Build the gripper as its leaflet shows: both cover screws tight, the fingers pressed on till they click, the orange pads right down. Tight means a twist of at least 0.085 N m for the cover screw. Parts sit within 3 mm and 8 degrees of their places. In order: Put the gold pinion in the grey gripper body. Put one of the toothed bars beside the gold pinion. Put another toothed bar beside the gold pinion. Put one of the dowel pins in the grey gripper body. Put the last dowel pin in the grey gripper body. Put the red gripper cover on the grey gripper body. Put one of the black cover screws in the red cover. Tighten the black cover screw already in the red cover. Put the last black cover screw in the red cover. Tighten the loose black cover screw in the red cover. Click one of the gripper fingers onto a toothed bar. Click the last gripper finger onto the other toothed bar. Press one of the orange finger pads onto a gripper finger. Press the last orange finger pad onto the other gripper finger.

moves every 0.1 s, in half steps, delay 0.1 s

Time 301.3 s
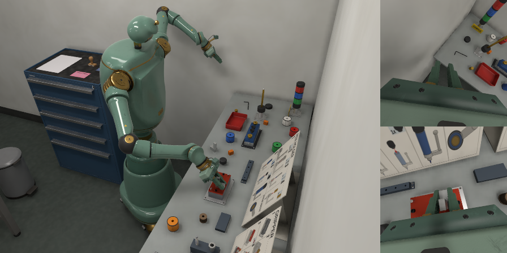C536 R530772507562574474461500408019e426714519 L543722739564577503506500400019e452648770

R498498503
R498496503
hold
R498494503
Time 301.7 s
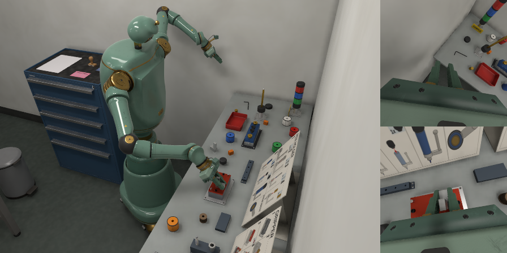C536 R530772507562574474461500408019e426714519 L543722738564577504506500400019e452648770

hold
hold
R499496502500500500515
R499496502500500500512
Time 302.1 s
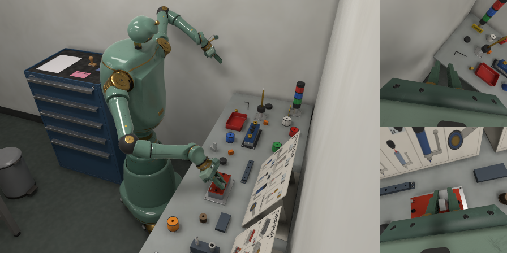C536 R530772507562574474461500408021e426714519 L543722738564577504506500400019e452648770

hold
hold
R500496500
R499484502
R499466502
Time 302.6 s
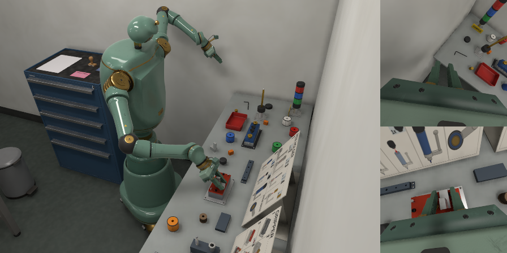C536 R530771507562574474461500408031e426714519 L543722738564577503505500400019e452648770

R498448499
R499434502
R500430512502502501500
R498438527502506501500
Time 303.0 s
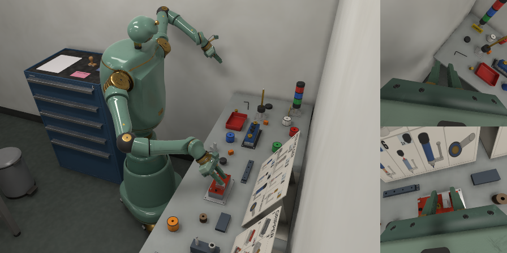C536 R530761507562574474461500408031e424710516 L543722738564577503506500400019e452648770

R497464559500512500500
R493492587500518500523
R492508605500520500500
R492514608500522500500
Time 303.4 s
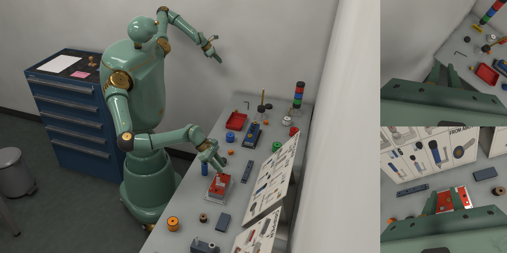C536 R529753521559574468452500412049e428711518 L543722739564577503506500400019e452648770

R491518610499524502500
R490518611499524502500
R490516611500522500500
R490516611500522500500
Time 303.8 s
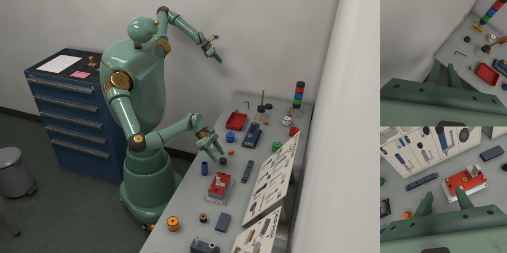C536 R527756541554574460440500420054e436718526 L543722738564577504506500400019e452648770

R489516613499522502500
R490516611499522502500
R489516610500522500500
R489516610500524500500
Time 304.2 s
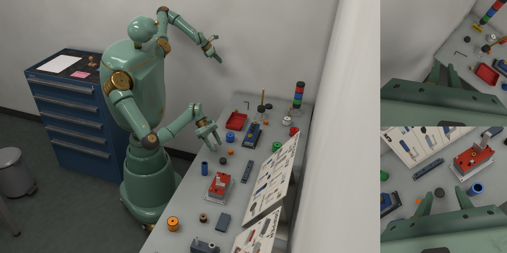C536 R525759565547574452428500431054e447729543 L543722739564577504506500400019e452648770

R488516608500522500500
R490520600499520502500
R491524572499514502500
R494524544500510500500
